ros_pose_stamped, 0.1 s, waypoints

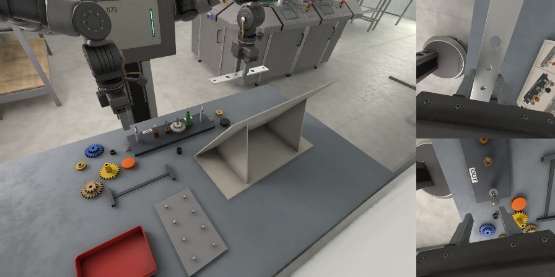R 455 -165 957, 1 0 -100, 100 2 1, 52. L 427 327 997, 0 0 -100, 100 0 0, 39. Base. Camera 1010 -214 1401, -57 40 -71, 52 85 6
right_pose: {position: {x: 0.4553, y: -0.1649, z: 0.9565}, orientation: {x: 0.698, y: 0.716, z: 0.004, w: 0.001}}
right_gripper: {position: 0.0519}
left_pose: {position: {x: 0.4275, y: 0.3271, z: 0.9974}, orientation: {x: 0.708, y: 0.706, z: 0.001, w: 0.001}}
left_gripper: {position: 0.0393}
base: {forward: 0.0000, left: 0.0000, turn_left: 0.000}

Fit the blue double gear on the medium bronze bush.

right_pose: {position: {x: 0.4423, y: -0.2530, z: 0.9289}, orientation: {x: 0.682, y: 0.731, z: 0.001, w: 0.000}}
left_pose: {position: {x: 0.4274, y: 0.3271, z: 0.9979}, orientation: {x: 0.708, y: 0.706, z: 0.002, w: 0.000}}
left_gripper: {position: 0.0289}
base: {forward: 0.0007, left: 0.0000, turn_left: 0.001}
